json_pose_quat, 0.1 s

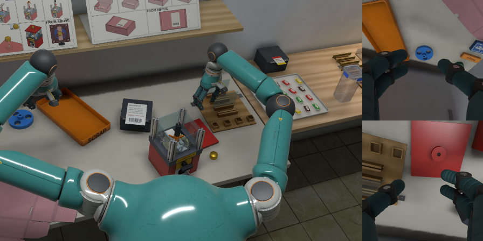R 625 -135 164, 0 1 -100, -60 80 1, 47, tips 0 -33 145, 12 32 147, -12 32 147. L 431 433 295, 30 17 -94, -56 83 -3, 40, tips 0 29 145, 12 -28 146, -12 -28 146. Base. Camera -631 142 1318, 70 -11 -70, -4 -99 12
{"right": {"position": [0.625, -0.135, 0.164], "rotation": [0.001, 0.314, -0.949, -0.004], "gripper": 0.047, "thumb": [0.000, -0.033, 0.145], "index": [0.012, 0.032, 0.147], "middle": [-0.012, 0.032, 0.147]}, "left": {"position": [0.431, 0.433, 0.295], "rotation": [0.170, -0.291, 0.941, 0.038], "gripper": 0.040, "thumb": [0.000, 0.029, 0.145], "index": [0.012, -0.028, 0.146], "middle": [-0.012, -0.028, 0.146]}, "base": [0.000, 0.000, 0.000]}

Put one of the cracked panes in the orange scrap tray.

{"right": {"position": [0.625, -0.136, 0.164], "middle": [-0.012, 0.031, 0.147]}, "left": {"position": [0.435, 0.425, 0.295], "rotation": [0.164, -0.292, 0.942, 0.032]}}
